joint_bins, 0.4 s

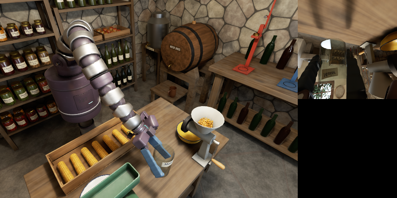R joints -29 20 30 19 -102 -4 39, 773 94 135, 64 30 -71, -51 85 -10, 98. Torso joints 311. Camera 1051 -277 820, -58 54 -60, 68 74 1

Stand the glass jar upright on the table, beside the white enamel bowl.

135 145 119 125 183 109 112 194 127
